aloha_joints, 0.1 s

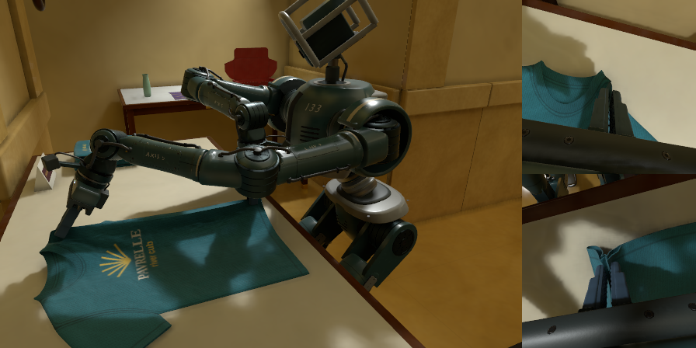R joints 106 -1 -94 103 105 -84 104, 303 91 61, 1 -1 -100, 3 100 -1, 8. L joints 85 7 -73 46 54 -70 -143, 728 81 68, 57 -2 -82, -3 -100 0, 4. Torso joints 243. Base. Camera 623 878 465, -37 -85 -37, -92 40 -1
[1.489, 0.124, -1.267, 0.802, 0.948, -1.224, -2.488, 0.04, 1.848, -0.021, -1.633, 1.793, 1.824, -1.457, 1.816, 0.07, 0.243, 0.000, 0.000, 0.000]

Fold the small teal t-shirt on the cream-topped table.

[1.487, 0.124, -1.268, 0.803, 0.947, -1.222, -2.485, 0.00, 1.847, -0.021, -1.633, 1.794, 1.824, -1.457, 1.817, 0.07, 0.243, 0.000, 0.000, 0.000]
